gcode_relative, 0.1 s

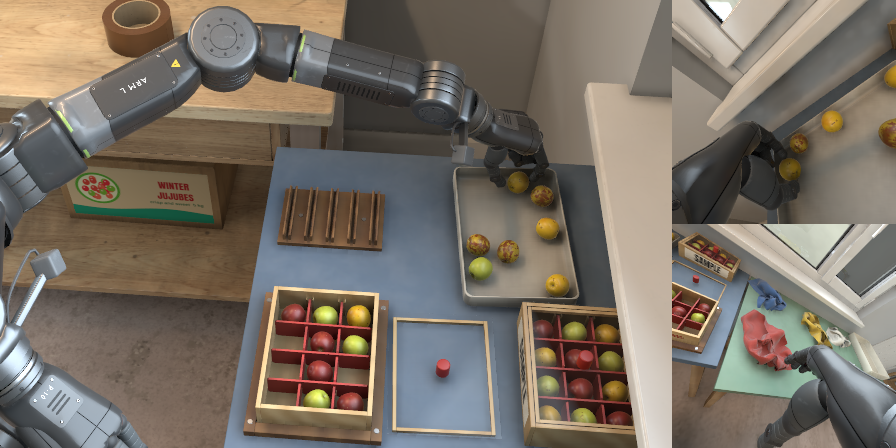R 429 -75 187, 0 0 -100, 100 -9 0, 96, tips 15 -12 123, 21 106 124, 4 106 125, -13 107 122, -28 104 102. L 714 621 33, 15 13 -98, -90 -40 -18, 21, tips 15 -22 124, 15 -72 126, 6 -43 74, -10 -40 66, -22 -40 60. Camera 801 -382 1034, -24 61 -76, 93 36 0

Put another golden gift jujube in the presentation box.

T2 G91 G1 X0.0 Y0.0 Z0.0 A0.0 B0.0 C0.0 S15.9
T2 M100 (thumb) 0.0 -2.6 0.0
T2 M100 (index) 0.0 2.9 0.0
